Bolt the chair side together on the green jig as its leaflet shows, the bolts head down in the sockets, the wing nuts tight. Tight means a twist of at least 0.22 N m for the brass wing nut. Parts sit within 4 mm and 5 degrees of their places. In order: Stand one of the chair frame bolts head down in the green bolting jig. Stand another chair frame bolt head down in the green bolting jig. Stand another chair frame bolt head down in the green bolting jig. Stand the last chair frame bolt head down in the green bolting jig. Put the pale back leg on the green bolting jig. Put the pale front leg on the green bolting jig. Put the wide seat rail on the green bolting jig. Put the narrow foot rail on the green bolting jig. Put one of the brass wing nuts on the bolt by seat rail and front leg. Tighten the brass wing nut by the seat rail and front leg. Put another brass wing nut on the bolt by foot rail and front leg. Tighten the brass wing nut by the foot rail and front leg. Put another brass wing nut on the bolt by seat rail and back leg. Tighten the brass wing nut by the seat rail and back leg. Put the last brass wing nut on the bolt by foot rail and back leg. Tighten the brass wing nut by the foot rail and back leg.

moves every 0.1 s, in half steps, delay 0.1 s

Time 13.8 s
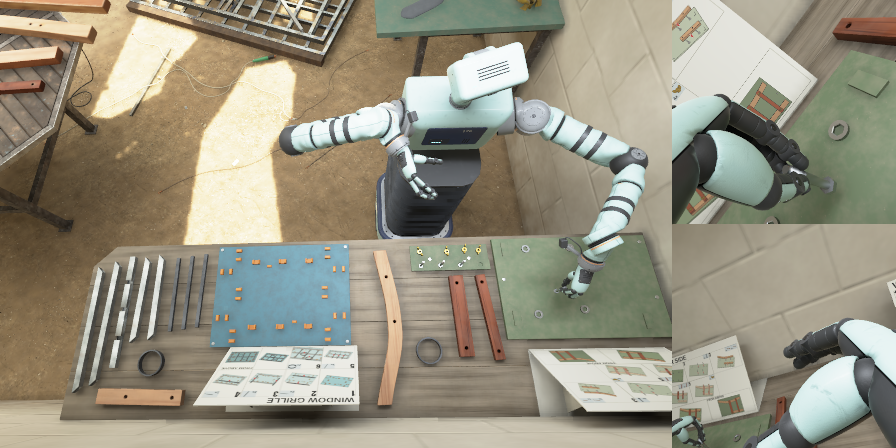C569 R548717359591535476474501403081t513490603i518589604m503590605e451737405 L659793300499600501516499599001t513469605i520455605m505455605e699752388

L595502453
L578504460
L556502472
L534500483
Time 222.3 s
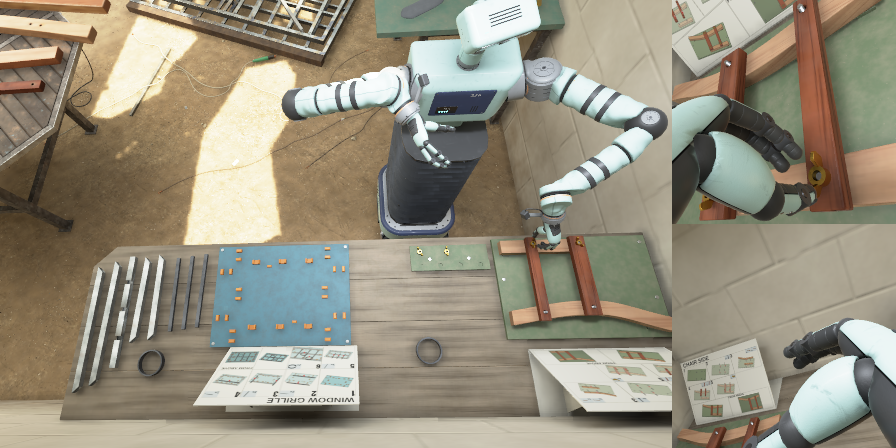C569 R554701372591535478476501403081t513490603i518589604m503590605e455719422 L644795341491599511441486579020t513477605i520444605m505445605e690720397

L501534503501508498500
L503518499501566498500
L501502498500600500500e552516541
L500498500499612502500
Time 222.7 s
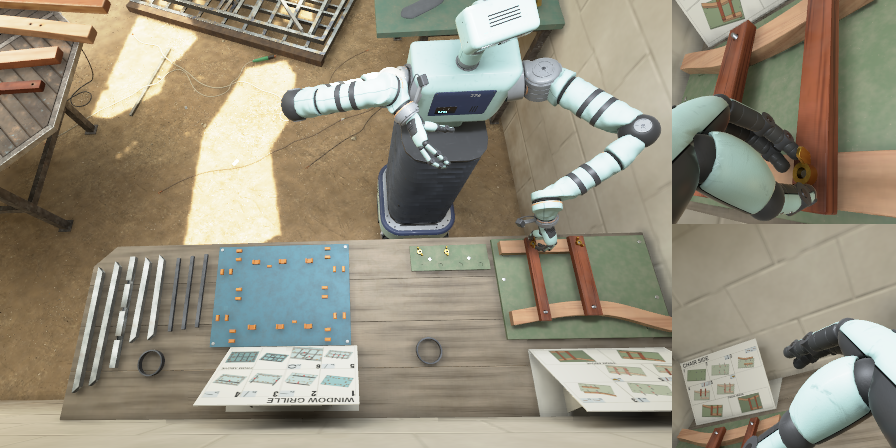C569 R553701372591534478477501403081t513490603i518589604m503590605e455719422 L644801341493599511443487581020t513477605i520444605m505445605e690723396

L500496500499614502500
L498496499499612502500t499499499
L498496499497608501500
L498496499497604501500i500502499
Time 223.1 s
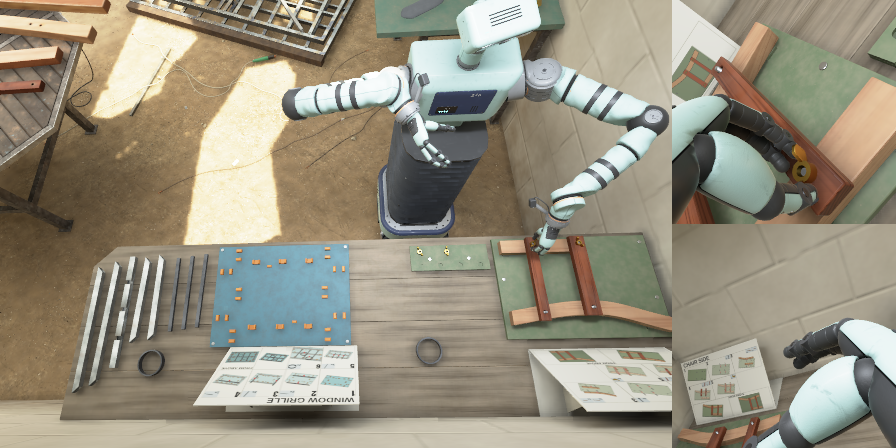C569 R554701373591535478477501403081t513490603i518589604m503590605e455719422 L644801341503599514523486596021t514477605i520443606m505445605e698726404

L496496499499604502500e500536494
L496496501499608502500t498500500
L497496503499612502500i500502500
L497494503501614503500t498499500
